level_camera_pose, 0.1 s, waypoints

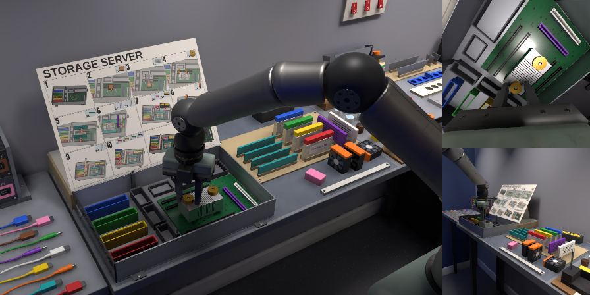R -44 760 875, 0 100 0, 98 0 -21, 33. Camera 825, 2 57 82, 100 -4 0
R489690469500600500598500479033

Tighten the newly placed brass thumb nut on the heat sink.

R489690469500600500600500504033
